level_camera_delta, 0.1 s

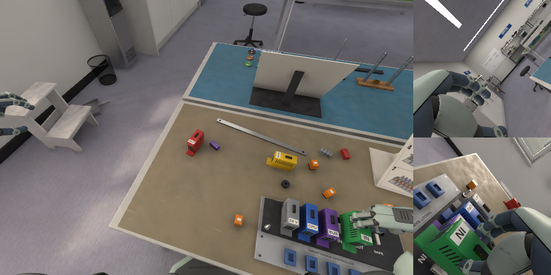R 425 546 112, -14 99 4, -94 -14 31, 28, tips 13 18 104, 20 59 105, 5 59 105, -9 36 47. L -422 312 296, 22 76 61, -26 65 -72, 40, tips 13 -13 104, 20 -65 106, 6 -66 105, -8 -34 55. Base. Head 0 53. Camera 1494, 0 80 61, 100 0 0

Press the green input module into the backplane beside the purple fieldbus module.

R499509500500498500485t502522493i499488497m500488496r500500500 L499500499500500500501t500500500i500500500m500500500r500500499 B500500500
